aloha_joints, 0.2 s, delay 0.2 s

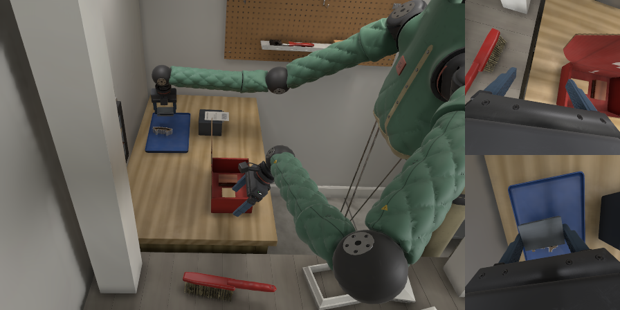R joints 47 21 -26 55 20 -94 87, 985 -424 875, 4 -22 -97, -99 -16 0, 74. L joints 72 52 -107 128 24 -74 96, 634 190 940, 57 3 -82, 7 -100 0, 100. Torso joints 848. Base. Camera 663 1015 1771, 0 -79 -62, -100 -4 6
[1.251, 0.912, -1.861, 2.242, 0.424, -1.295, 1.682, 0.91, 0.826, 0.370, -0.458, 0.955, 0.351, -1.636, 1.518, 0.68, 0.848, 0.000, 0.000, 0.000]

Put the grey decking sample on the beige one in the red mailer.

[1.250, 0.911, -1.861, 2.240, 0.425, -1.294, 1.682, 0.91, 0.673, 0.486, -0.501, 1.345, 0.465, -1.723, 1.309, 0.61, 0.848, 0.000, 0.000, 0.000]
